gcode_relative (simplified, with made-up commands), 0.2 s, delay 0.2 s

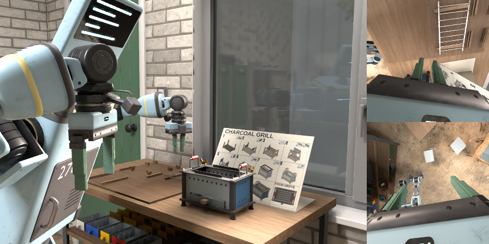R 330 -341 306, 1 0 -100, 0 -100 0, 110. L 280 598 179, 0 -1 -100, 79 61 -1, 22. Base. Camera 631 -975 482, -20 97 -11, 98 21 0

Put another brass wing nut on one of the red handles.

T2 G91 G1 X-35.4 Y28.4 Z-13.5 A0.0 B-0.1 C2.5 S21.8
